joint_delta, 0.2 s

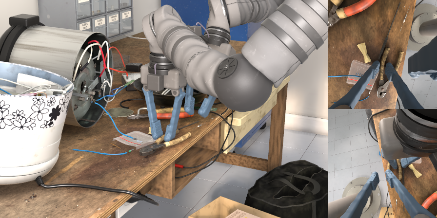R joints 48 27 -78 112 71 -73 23, 411 74 74, 12 54 -84, 98 -22 0, 19. L joints 37 22 -54 95 86 -126 -8, 482 104 16, 0 0 -100, -97 25 0, 16. Camera 128 1241 479, 28 -90 -32, -95 -30 0

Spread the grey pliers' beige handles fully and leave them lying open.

L500500500500500500500489
